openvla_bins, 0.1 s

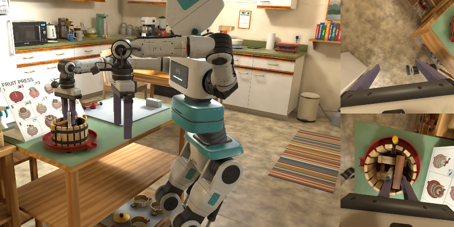R -478 37 1567, -4 95 30, -86 -19 47, 32. L -159 47 1099, -4 95 30, -37 -30 88, 128. Base. Camera 630, 4 -95 -30

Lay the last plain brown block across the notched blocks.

128 124 127 128 128 128 80 128 128 128 128 128 128 255 128 128 128
